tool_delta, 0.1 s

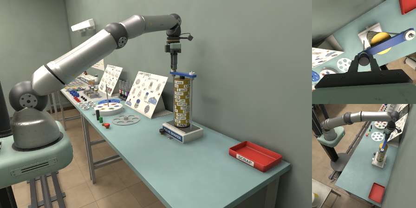R 91 133 1105, 0 100 0, 18 0 -98, 31. Base. Camera 500, -1 29 96, 100 3 0

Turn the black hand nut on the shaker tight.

R499500500500500551470 B500500500
